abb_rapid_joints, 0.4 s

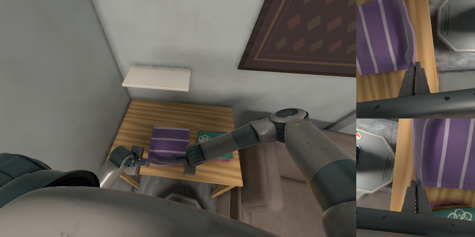R joints 66 10 -124 113 -140 64 25, 366 37 86, 12 16 -98, 98 12 14, 3. L joints -24 20 -7 133 17 -89 116, 317 252 96, 25 -11 -96, -96 -13 -24, 3. Torso joints 935. Base. Head 14 54. Camera 124 19 870, 56 14 -81, 25 -97 0
T_ROB_R: MoveAbsJ [66.5,9.9,-123.6,113.1,-140.4,64.2,24.9], vmax, fine, tool0;
T_ROB_R: g_MoveTo 2.9;
T_ROB_L: MoveAbsJ [-24.4,20.2,-7.4,133.2,16.5,-88.9,116.5], vmax, fine, tool0;
T_ROB_L: g_MoveTo 3.5;
Set_torso [934.5];
Set_base [0.0,0.0,0.0];
Set_head [14.3,54.3];

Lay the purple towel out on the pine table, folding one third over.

T_ROB_R: MoveAbsJ [70.8,9.6,-121.7,106.6,-123.1,57.0,13.3], vmax, fine, tool0;
T_ROB_R: g_MoveTo 0.0;
T_ROB_L: MoveAbsJ [-12.2,20.5,-6.7,127.3,26.2,-104.4,117.7], vmax, fine, tool0;
T_ROB_L: g_MoveTo 5.5;
Set_base [0.0,0.1,0.0];
Set_head [14.4,54.3];
